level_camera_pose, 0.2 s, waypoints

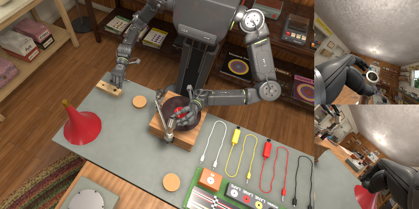R -169 840 614, -12 79 -60, -15 -61 -78, 0, tips 12 34 102, 20 39 105, 5 41 105, -9 35 51, -18 34 46. L 101 726 373, -89 8 -45, -31 61 73, 52, tips 13 -7 105, 20 -72 106, 5 -71 105, -8 -34 56, -18 -33 50. Base. Camera 989, 3 85 52, 100 -3 0
R458710404488579440485439422000t500500500i500500500m500500500r500500500l500500500 L525682343411508455469561573052t500500500i500500500m500500500r500500500l500500500 B500500500

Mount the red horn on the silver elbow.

Rt499501499i501501500 L531681346411508455469561573052t500501500m501500501
